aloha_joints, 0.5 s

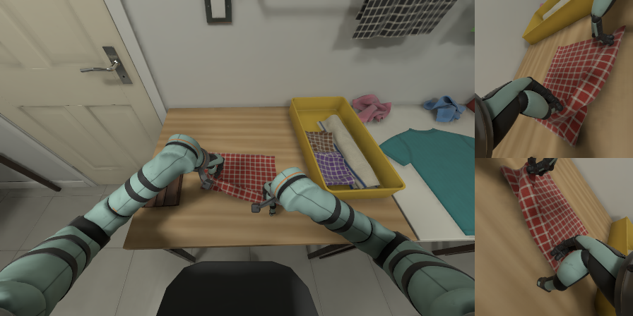R joints 31 30 -43 131 77 -141 113, 344 -99 31, -27 -3 -96, 96 9 -27, 48, tips 12 9 104, 18 70 105, 4 70 105. L joints 37 28 -35 118 69 -109 57, 436 71 56, -9 6 -99, -80 58 11, 0, tips 11 -45 100, 17 -36 101, 6 -49 106. Torso joints 235. Base. Head 0 46. Camera 142 0 550, 59 0 -81, 0 -100 0
[0.652, 0.497, -0.604, 2.062, 1.197, -1.907, 1.000, 0.00, 0.011, -0.045, 0.100, 0.017, -0.036, 0.101, 0.006, -0.049, 0.106, 0.535, 0.520, -0.748, 2.294, 1.347, -2.458, 1.971, 0.60, 0.012, 0.009, 0.104, 0.018, 0.070, 0.105, 0.004, 0.070, 0.105, 0.235, 0.000, 0.000, 0.000, -0.001, 0.799]

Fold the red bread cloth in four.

[0.652, 0.497, -0.604, 2.062, 1.196, -1.907, 0.999, 0.00, 0.017, -0.065, 0.087, 0.016, -0.025, 0.094, 0.004, -0.035, 0.099, 0.517, 0.522, -0.753, 2.279, 1.295, -2.409, 1.925, 0.59, 0.013, 0.010, 0.104, 0.018, 0.070, 0.105, 0.004, 0.070, 0.105, 0.235, 0.000, 0.000, 0.000, -0.001, 0.799]
